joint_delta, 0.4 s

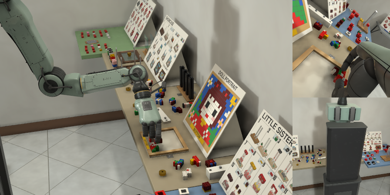R joints 8 13 85 -37 -88 76, 582 -194 43, 3 -2 -100, 6 -100 3, 14, tips 23 33 129, 23 78 131, 8 54 76, -14 51 67. Torso joints 708. Base. Camera 364 -1698 940, 12 90 -43, 99 -15 -5

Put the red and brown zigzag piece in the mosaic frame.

R495493494489517523486t500505498i501493497m500500500r500499501
